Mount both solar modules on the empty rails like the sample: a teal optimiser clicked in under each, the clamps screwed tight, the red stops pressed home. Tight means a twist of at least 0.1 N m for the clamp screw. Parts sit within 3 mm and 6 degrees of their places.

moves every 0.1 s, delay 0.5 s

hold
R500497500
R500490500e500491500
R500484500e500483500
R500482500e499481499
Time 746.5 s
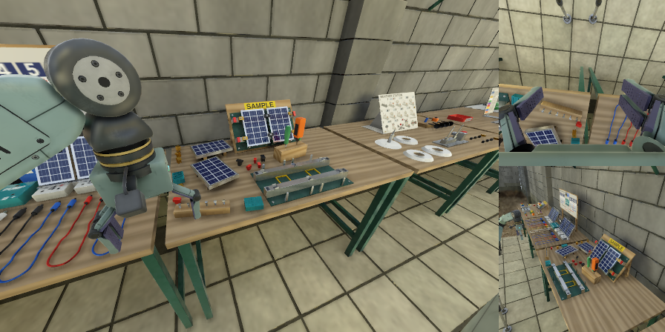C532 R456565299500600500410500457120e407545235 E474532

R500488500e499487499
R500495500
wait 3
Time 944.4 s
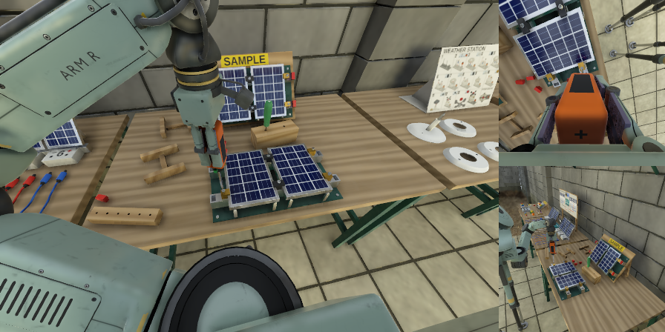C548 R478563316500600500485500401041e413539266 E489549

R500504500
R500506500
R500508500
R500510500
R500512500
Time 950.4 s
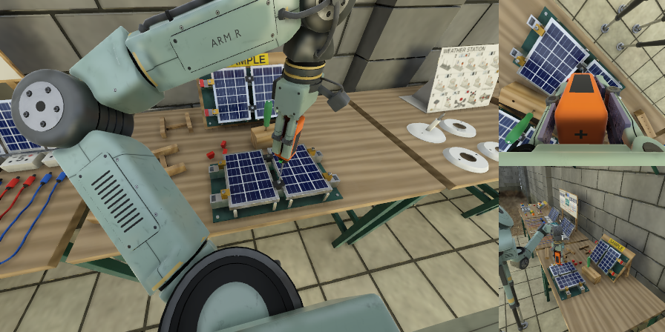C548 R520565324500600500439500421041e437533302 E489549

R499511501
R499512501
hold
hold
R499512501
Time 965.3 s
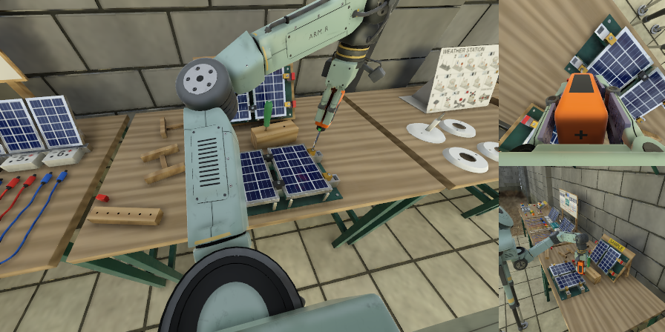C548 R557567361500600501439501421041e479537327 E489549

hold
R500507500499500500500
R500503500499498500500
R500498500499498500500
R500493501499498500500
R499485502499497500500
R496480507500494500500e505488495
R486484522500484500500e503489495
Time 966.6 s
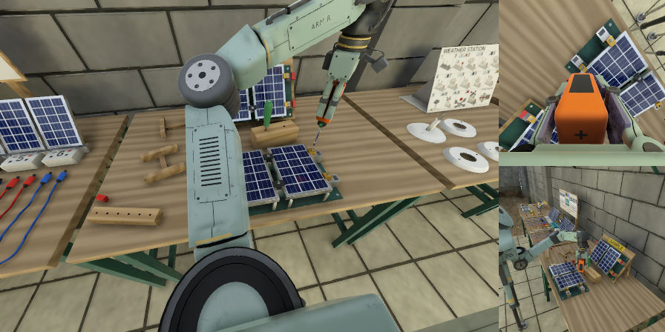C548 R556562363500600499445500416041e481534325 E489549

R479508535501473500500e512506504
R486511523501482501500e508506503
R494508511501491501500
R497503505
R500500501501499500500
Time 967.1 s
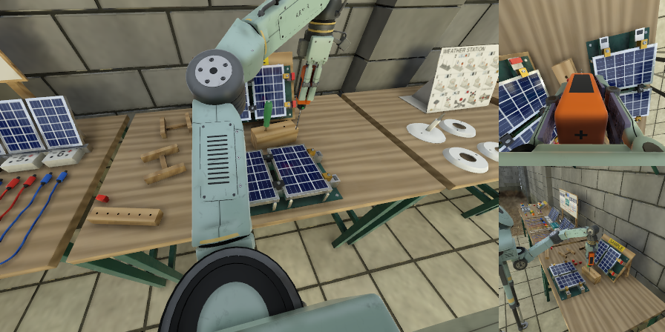C548 R542561386500600499504499400041e485534326 E489549

hold
hold
hold
hold
R501502501
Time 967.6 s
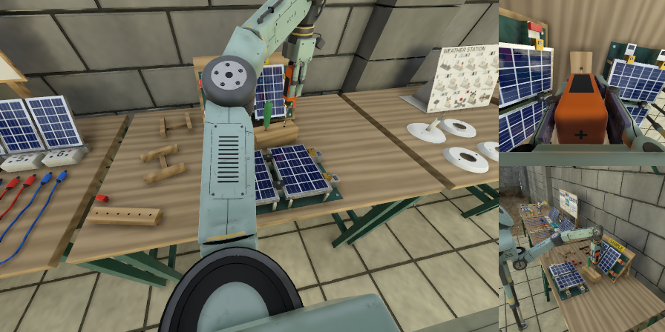C548 R535564397500600499533499406041e489536327 E489549

R501506501500501500500
R501508500
R500507500
hold
R500500500
hold
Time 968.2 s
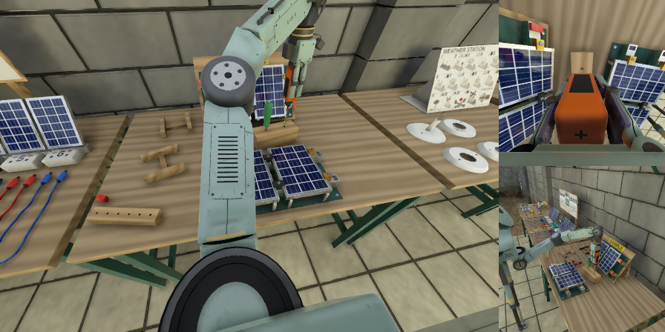C548 R536565397500600500534500406041e489536327 E489549

hold
R500508500
R500518500
R500524500
R500532501
R500540503
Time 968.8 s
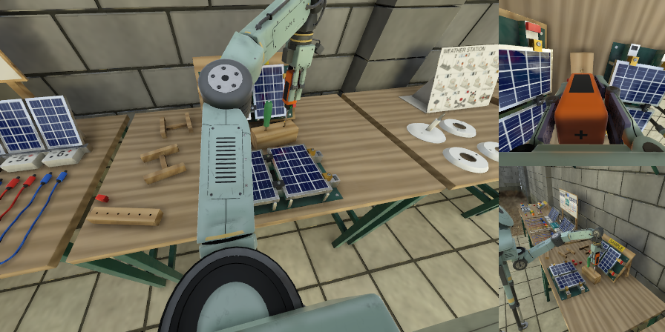C548 R536568397500600500533500406041e487538328 E489549

R501545504
R500516501
R501501498e495499498
Re497497498
hold
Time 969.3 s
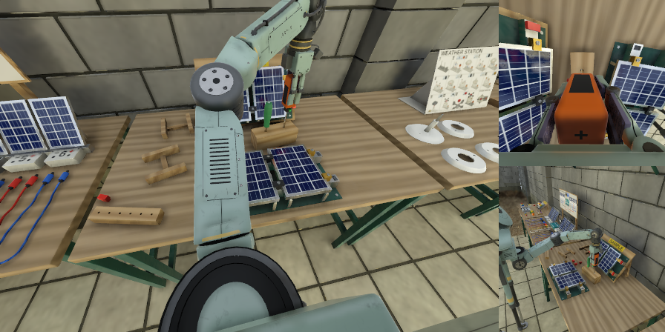C548 R536574398500600502533502406042e483539329 E489549

hold
hold
hold
R500500500500500500519
R500499500
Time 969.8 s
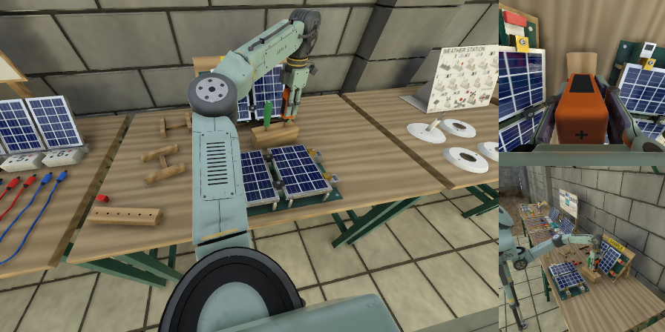C548 R536583397500600500533500406041e480544329 E489549

hold
hold
hold
hold
hold
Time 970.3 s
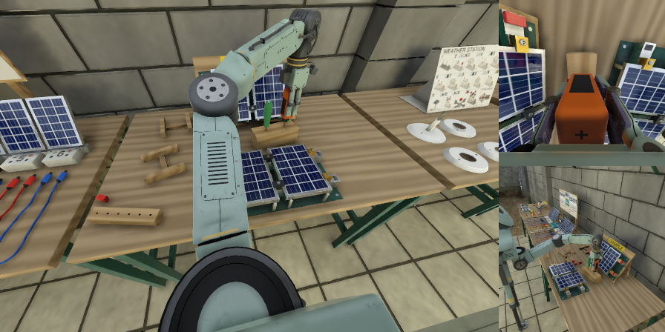C548 R536583397500600500533500406045e480544330 E489549

hold
R500485500
R500469500
R500459499
R500458499500501500500
R496460499500505500500
R491464498500511500486e513484491
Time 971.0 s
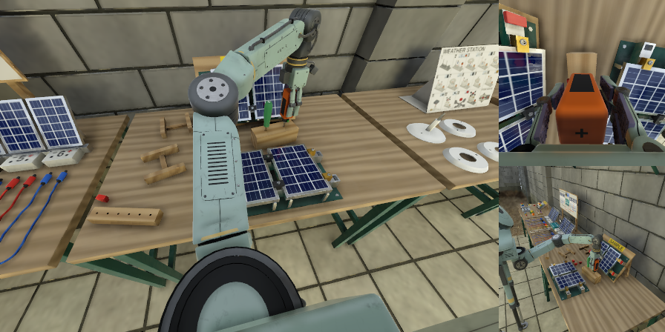C548 R536583397500600500533500406061e480544330 E489549

R476475495501523500500e489485492
R462486492501534500500
R456495491500539500500
R457498491499542500500
R460500491499542501500e465501491
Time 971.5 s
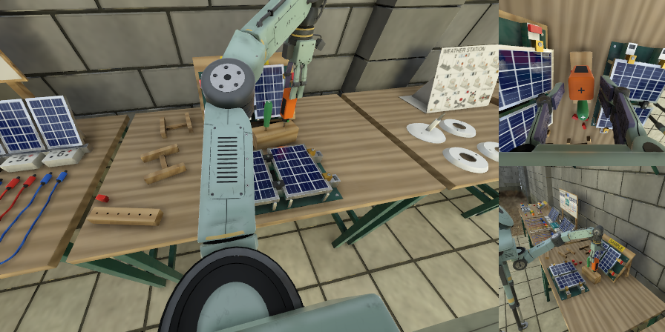C548 R535563397500600500530500405061e489536327 E489549

R462501492500542501500e467501490
R462500492500543500500e469503490
R464500493499542500500e474505492
R465500493499541500500e475505491
R465501492500542500500e475503490
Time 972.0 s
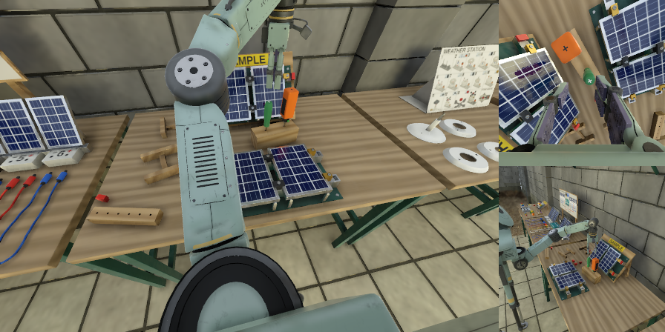C548 R517555393501600500470501404047e474533323 E489549

R465504492500543500500e475505489
R467508493500542501500e477507491
R470515494500542501500e475512491
R474521495499542500500e476516492
R478526496499542500500e478518493
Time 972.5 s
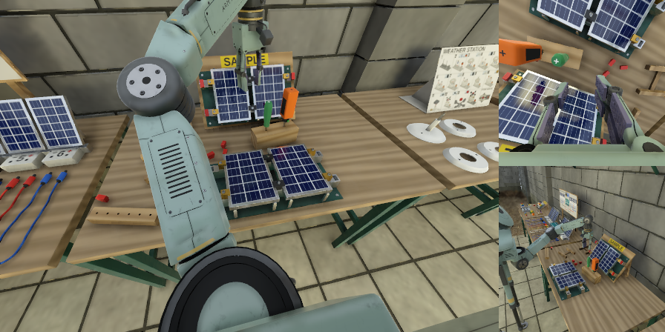C548 R497555389500600500412500452047e458535318 E489549

R482530497500541500500e480512490
R485533497500542500500e481512490
R488534497500542500500e483515493
R491537498500542500500e484513492
R493539499500542500500e486514493
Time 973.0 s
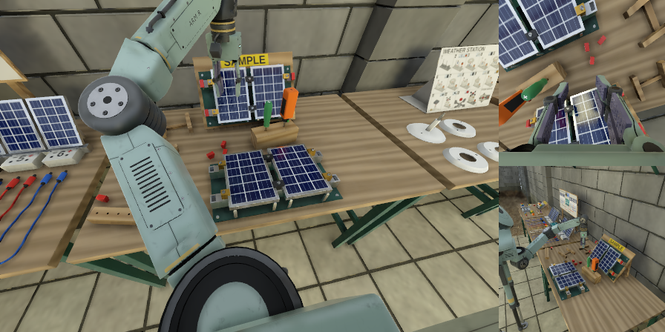C548 R480562386500600500404500529047e444540313 E489549

R494541499500542500500e487521496
R496544500500541500500e488525497
R498540500500536500500e491515496
R499534500500529500500e494508496
R500519500500516500500
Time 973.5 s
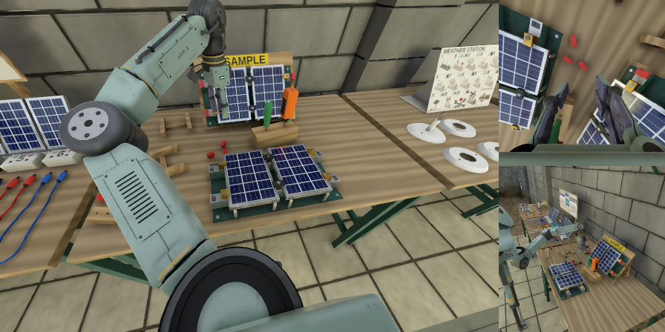C548 R473579385500600500452500588047e434547308 E489549

R500506500
R500500500501501500500
hold
hold
hold
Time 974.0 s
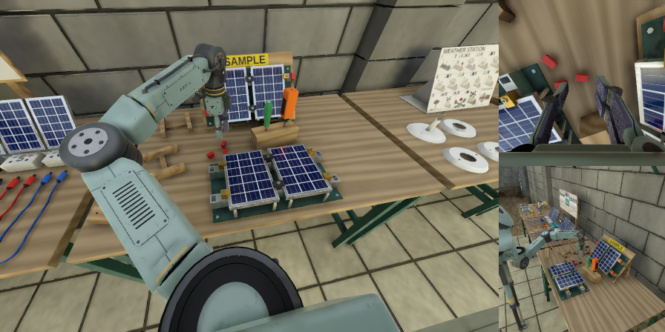C548 R471601384500600499519501598047e429556306 E489549

R500514500
R500527500500499500500
R500527500
R501518500500500500473e498505499
R500510499e499503500
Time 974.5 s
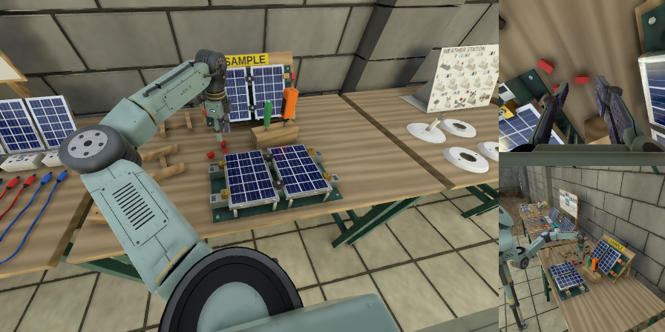C548 R471602384500600500524500597047e428557306 E489549

Re499501499
R500501500
hold
hold
R501486500500499500500
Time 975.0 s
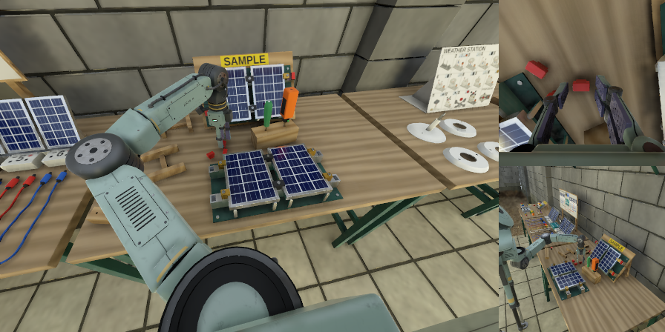C548 R471612384500600500523500597045e427562306 E489549

R503471499500498500500
R510457496500496500500e507477501
R520452492500495500500e510473502
R536458486500495500500e513475505
R548473482499494500500e515481507
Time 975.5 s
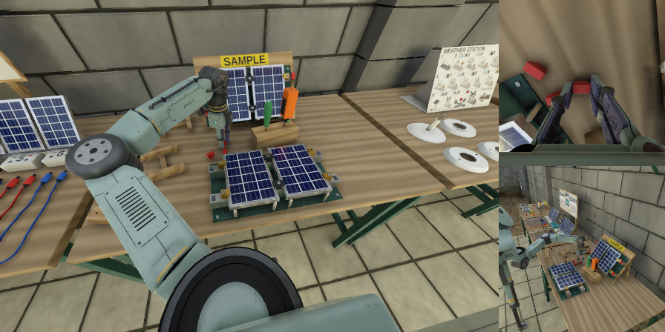C548 R471613384500600500523500597029e427562306 E489549

R553487480499493500500e516487510
R557495480500493500500e517491512
R558499481500493499500e520493515
R558500483500493499500e524493517
R561501485499493499500e529492519
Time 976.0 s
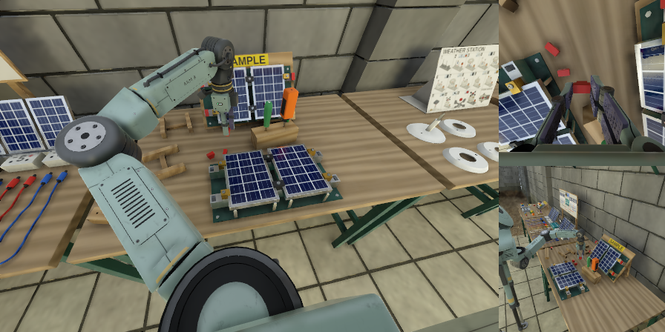C548 R480593381500600501516499599029e431552307 E489549

R560500487500493500500e533492520
R561500489500493500500e538492520
R561500492500493499500e541494519
R560501494500493499500e543496518
R559503495500494499500e545498517
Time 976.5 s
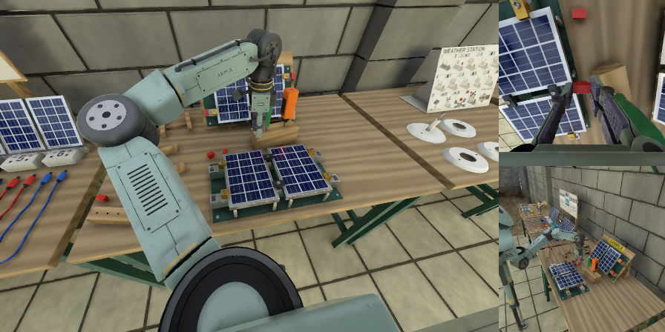C548 R510589370500600500503500600029e442545314 E489549

R557510496500494499500e544501515
R552518497501495499500
R535523498501496500500
R516523499500497500500
R505516501
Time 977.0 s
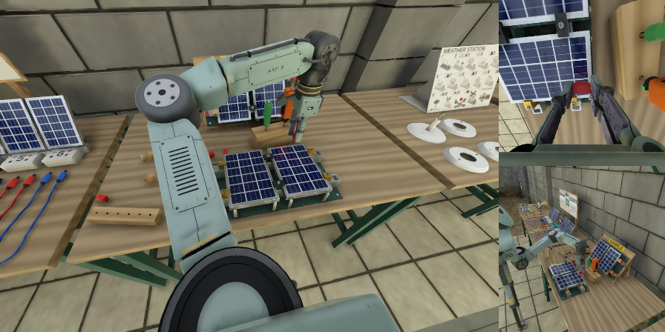C548 R542590364500600500490500600029e463542324 E489549

R502507501
R500502500
hold
hold
hold
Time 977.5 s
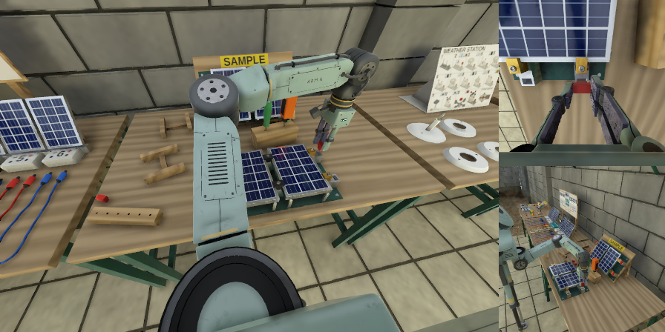C548 R564599363499600500482500598029e481545330 E489549

hold
R500504500
R500507500
R500509500e498501500
R500509500
